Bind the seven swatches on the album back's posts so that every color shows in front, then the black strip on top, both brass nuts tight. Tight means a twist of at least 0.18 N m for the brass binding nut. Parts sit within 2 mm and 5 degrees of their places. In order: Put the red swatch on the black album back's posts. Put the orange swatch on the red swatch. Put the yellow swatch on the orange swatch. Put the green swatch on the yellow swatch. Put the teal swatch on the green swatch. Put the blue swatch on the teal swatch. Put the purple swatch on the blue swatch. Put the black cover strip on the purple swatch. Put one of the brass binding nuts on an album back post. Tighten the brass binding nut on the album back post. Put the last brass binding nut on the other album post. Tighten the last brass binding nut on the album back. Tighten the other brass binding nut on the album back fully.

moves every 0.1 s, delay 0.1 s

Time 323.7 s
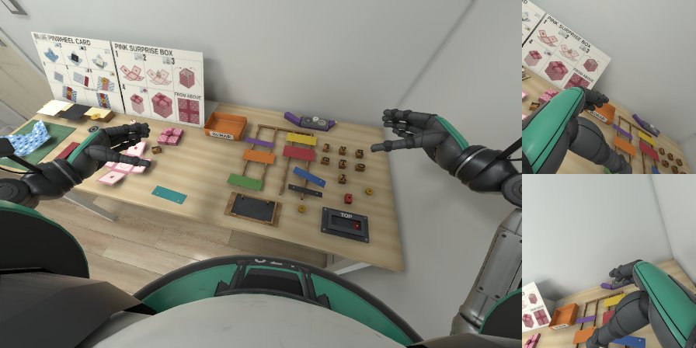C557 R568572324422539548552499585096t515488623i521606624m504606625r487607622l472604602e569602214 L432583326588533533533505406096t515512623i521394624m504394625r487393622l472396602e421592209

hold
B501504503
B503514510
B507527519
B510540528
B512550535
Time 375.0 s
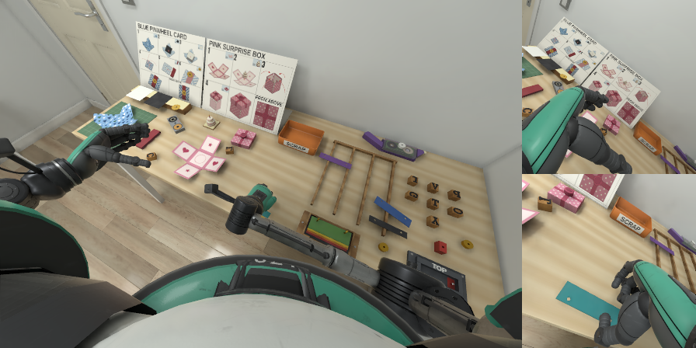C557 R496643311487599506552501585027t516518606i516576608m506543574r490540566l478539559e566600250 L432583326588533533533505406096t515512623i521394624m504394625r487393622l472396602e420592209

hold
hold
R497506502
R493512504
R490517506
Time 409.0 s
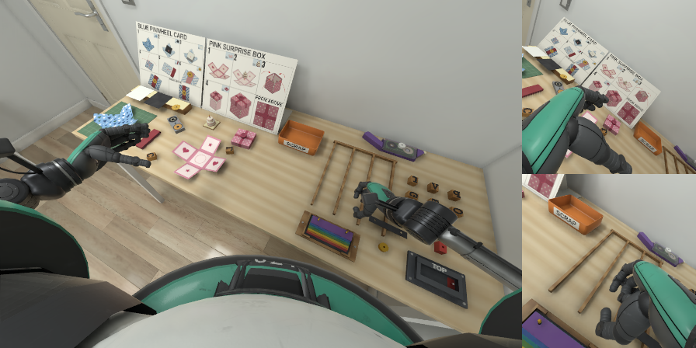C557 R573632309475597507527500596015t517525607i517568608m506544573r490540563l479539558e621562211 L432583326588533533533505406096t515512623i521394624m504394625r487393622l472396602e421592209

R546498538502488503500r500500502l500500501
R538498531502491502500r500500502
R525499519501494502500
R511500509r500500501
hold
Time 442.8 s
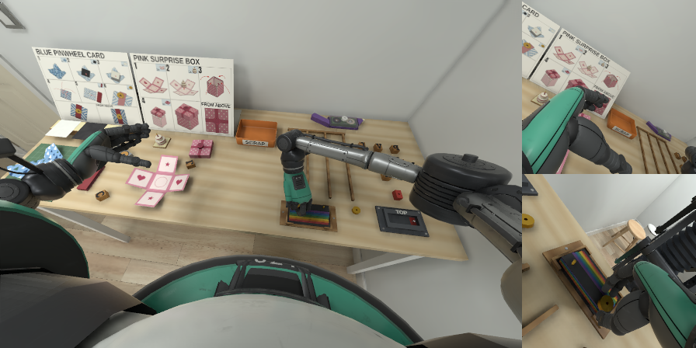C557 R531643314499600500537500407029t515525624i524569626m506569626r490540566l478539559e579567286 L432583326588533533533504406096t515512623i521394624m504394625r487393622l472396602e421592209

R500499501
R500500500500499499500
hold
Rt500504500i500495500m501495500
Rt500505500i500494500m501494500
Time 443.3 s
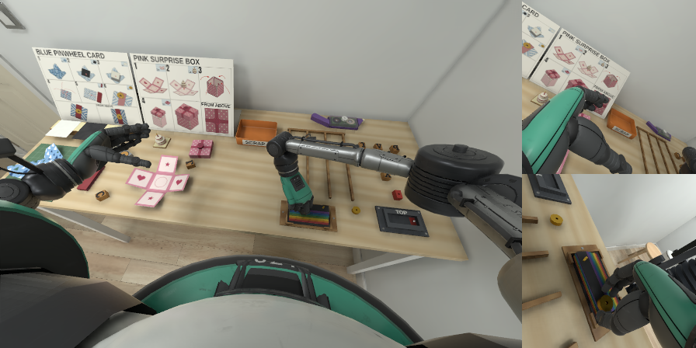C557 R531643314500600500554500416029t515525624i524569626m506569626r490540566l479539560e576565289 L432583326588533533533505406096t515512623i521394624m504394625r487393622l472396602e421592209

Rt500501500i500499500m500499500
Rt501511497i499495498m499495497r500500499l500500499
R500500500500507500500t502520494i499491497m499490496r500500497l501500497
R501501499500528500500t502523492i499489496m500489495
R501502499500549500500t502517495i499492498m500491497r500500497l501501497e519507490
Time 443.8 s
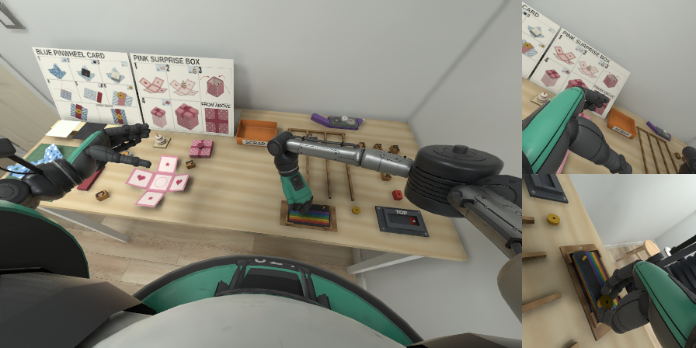C557 R531643314500600500547500412019t515530624i524564625m506564625r490540564l479539558e576565288 L432583326588533533533504406096t515512623i521394624m504394625r487393622l472396602e421592209

R502503498500559500500t502517495i499492498r500500497l501500498
R502503499500560500500t502519494i498491498m500491497l500500498
R502503499500561501500t502520493r500500497l500500498
R501503499501561501500e542506468
R501503499501561500500t502517495i499492498m500492497r500501497l500501498
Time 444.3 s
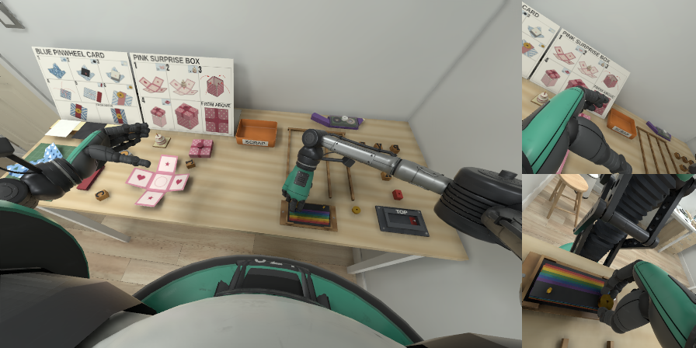C557 R531643314500600500449500414018t515531624i524563625m506564625r490540560l479540554e590569280 L432583326588533533533505406096t515512623i521394624m504394625r487393622l472396602e421592209

R501503499501561500500t502515496i499493498m500493498l500501498
R501503499501561501500t502514496r500501498l500501498
R501503500501560501500t502513497i498494498r500501498e533495461
R501503499501557501500t502512497m499493498l500501499e525496464
R500503499501554501500t501511497i499494498m499494498r500501499e514510460
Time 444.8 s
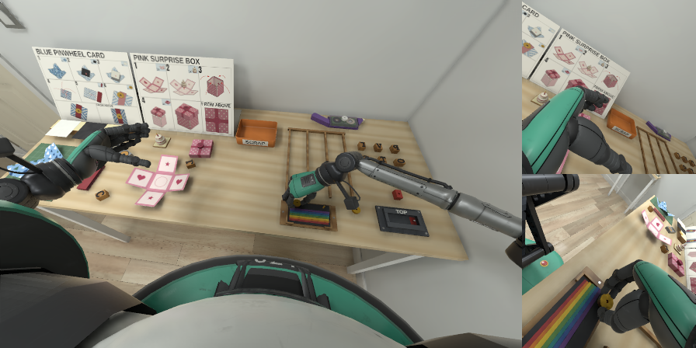C557 R531643314501600500400501503019t515531624i524564625m507565625r490541557l478541552e609569261 L432583326588533533533505406096t515512623i521394624m504394625r487393622l472396602e421592209

R500503499501551501500r500502499e504522458
R501503500501548500500
R501502499501549499500t501513496m500494498
R500503500500554499500i498493498m500493498
R499502500501559500500t501513496
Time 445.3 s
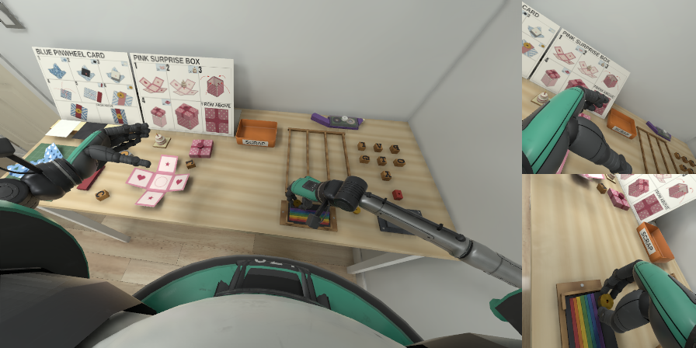C557 R530643313500600500439500579018t515531624i524564625m506565625r490543556l478542551e611577243 L432583326588533533533505406096t515512623i521394624m504394625r487393622l472396602e421592209

R500502500501561500500t502514496i498492498m500492497
R500502500501561499500t502515495
R500501501501561498500
R500501501500562498500
R500501501500562499500e429522507
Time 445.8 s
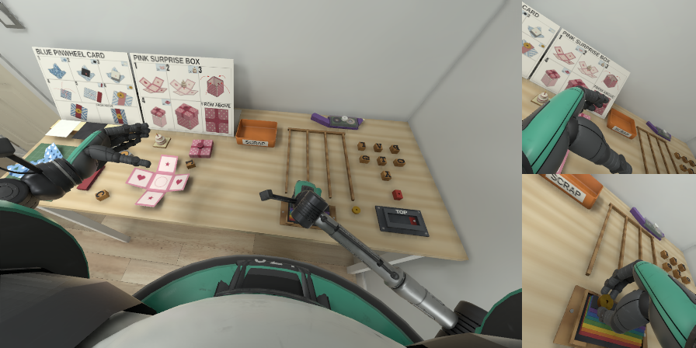C557 R530643314499600500539500592018t516530624i524563625m506564625r490543556l478542551e587597232 L432583326588533533533505406096t515512623i521394624m504394625r487393622l472396602e421592209

R499500500500552499500
R499500499500530499500t501517495
R500500499500511499500
Rt501516495
hold
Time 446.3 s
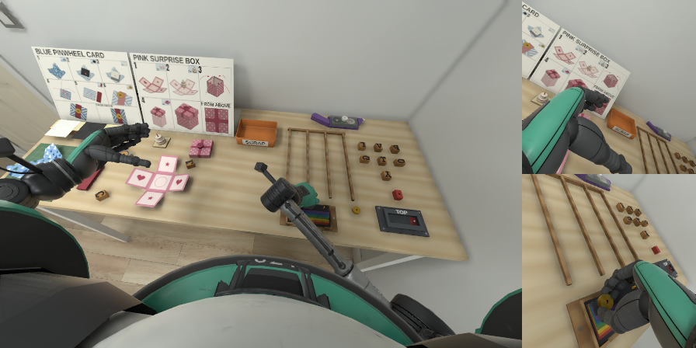C557 R530643314500600500584500554018t515531624i524563625m506564625r490543556l478542551e564603235 L432583325588533533533504406096t515512623i521394624m504394625r487393622l472396602e421592209

Rt500515496
Rt500509498i499495499m500496499
R500499500t500502500i500499500m500499500
R500499500500491500500t500499500i500501500m500501500
R500500500500469500500t500499500i500501500m500501500
R501500499500450500500t500498500i500502500m500502500e558488491
R502500498499442500500t500498500i500503500m500503500
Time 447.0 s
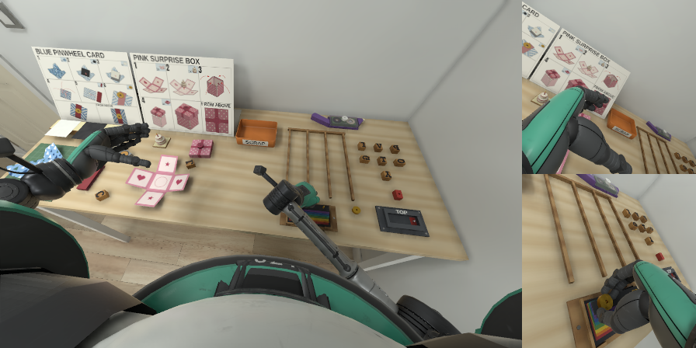C557 R530643314500600500573500568022t516529624i524565625m505566625r490543556l478542551e569603234 L432583325588533533533504406096t515512623i521394624m504394625r487393622l472396602e421592209

R502500499499440500500
R501500500500440501500e564464506
R500500500500439501500
R501499499499440501500t500499500r500499502l500499501
R502499500499442502500t500498500i500501500r500497503l501498505
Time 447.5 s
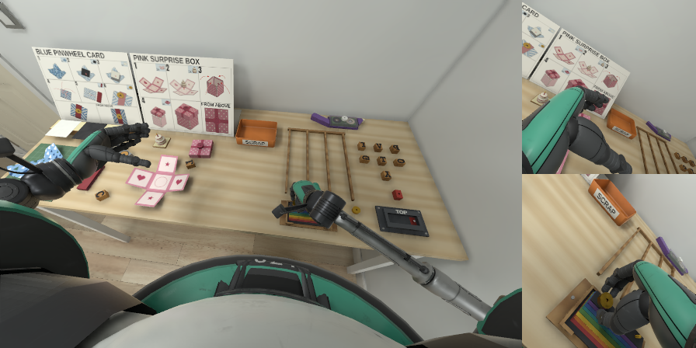C557 R530644313502600500477500597026t516527624i524568625m505569625r490543556l478542551e601589235 L432583326588533533533505406096t515512623i521394624m504394625r487393622l472396602e421592209

R502498501499446502500m501500500r500498506l500499504
R502498502500450502500m501500500
R500498501499451502500l500500502e507469541
R501499502499450501500r500500502
R502499503499447500500
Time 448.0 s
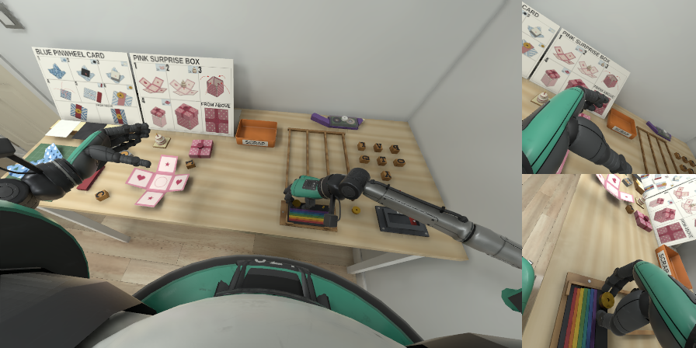C557 R530644313501600500408501539029t516525624i524569625m506569625r490541562l478541556e612571251 L432583326588533533533505406096t515512623i521394624m504394625r487393622l472396602e421592209

R500499501499443501500l501499501e476501537
R499499500499440501500
R499499500499440500500
R499499500498440500500
R499499501499440499500e458495538
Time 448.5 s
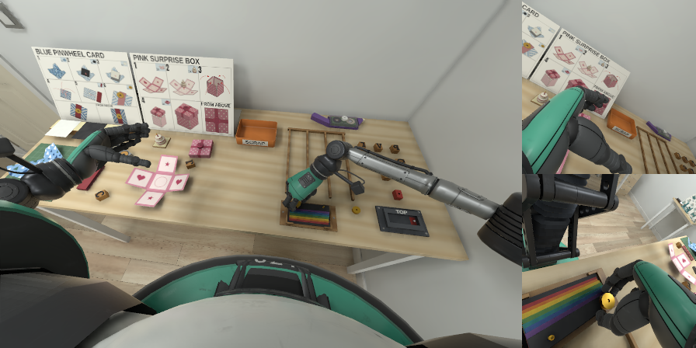C557 R531644313500600501418500443029t516525624i524569625m506569625r490540563l479539557e601570270 L432583325588533533533505406096t515512623i521394624m504394625r487393622l472396602e421592209

R499499501499440499500r500500501l500500501
R499498501500440499500r500500502
R499498501500440499500l500500502
R499498501500439498500t499499500r500500502e469488519
R499498501500452498500
